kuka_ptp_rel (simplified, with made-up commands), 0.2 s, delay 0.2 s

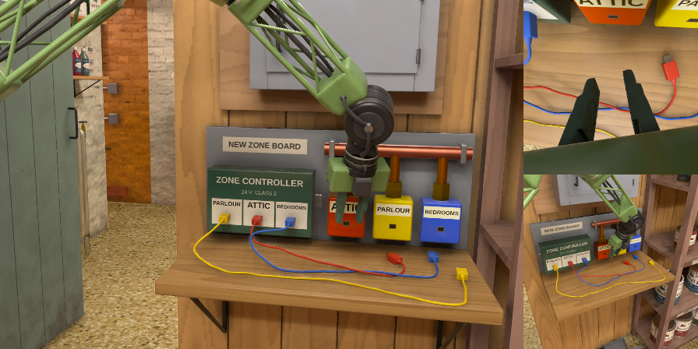R joints -1 46 86 31 50 -106, 966 118 88, 2 40 -92, 100 -6 0, 32. Torso joints 616. Base. Camera 595 -895 365, 18 97 -17, 98 -18 1

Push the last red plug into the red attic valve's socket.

PTP_REL {A1 0.83, A2 3.72, A3 -7.80, A4 -2.35, A5 4.96, A6 0.04}
